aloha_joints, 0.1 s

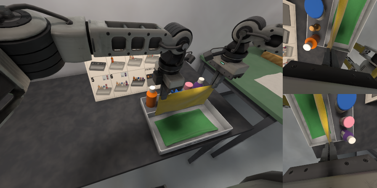R joints 84 75 -82 104 -91 93 -66, 405 -380 190, 0 0 -100, 100 9 0, 2. L joints 98 -15 -99 69 -79 83 -2, 386 -153 190, 0 0 -100, -99 -10 0, 2. Torso joints 439. Base. Camera 117 -15 512, 67 -13 -73, -19 -98 0
[1.715, -0.256, -1.725, 1.208, -1.371, 1.447, -0.030, 0.02, 1.461, 1.309, -1.426, 1.824, -1.583, 1.618, -1.151, 0.02, 0.439, 0.000, 0.000, 0.000]

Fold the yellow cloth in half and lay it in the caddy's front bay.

[1.659, -0.262, -1.772, 1.209, -1.410, 1.395, -0.023, 0.00, 1.395, 1.307, -1.453, 1.820, -1.625, 1.533, -1.160, 0.00, 0.439, 0.000, 0.000, 0.000]
